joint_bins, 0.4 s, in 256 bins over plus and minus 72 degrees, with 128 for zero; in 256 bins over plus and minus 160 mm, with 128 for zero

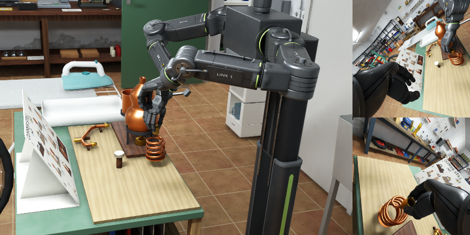R joints 75 34 -108 120 28 -58 72, 420 -11 167, 1 0 -100, 81 58 1, 16, tips 13 28 104, 17 57 105, 3 55 105, -10 50 102, -23 52 92. L joints 86 72 -83 104 109 -55 -29, 514 265 359, 5 -8 -100, -57 82 -9, 22, tips 13 -22 104, 18 -57 105, 3 -57 105, -11 -57 102, -23 -59 92. Torso joints 915. Base. Camera 870 1462 856, -31 -87 -39, -95 31 6

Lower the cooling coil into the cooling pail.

150 138 135 132 162 134 106 2 128 128 128 128 128 128 128 128 128 128 128 128 128 128 128 128 128 128 128 128 128 128 69 128 128 128 128 128 128 128 128 128 128 128 128 128 128 128 128 128 128 128
